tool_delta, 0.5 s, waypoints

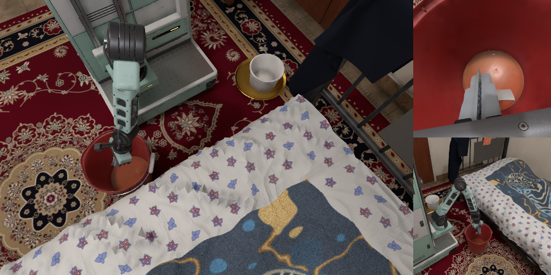R -374 1108 352, -40 89 -22, -49 0 87, 2. Camera 1364, 0 92 39, 100 0 0

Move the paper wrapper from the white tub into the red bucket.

R500500500500500500543
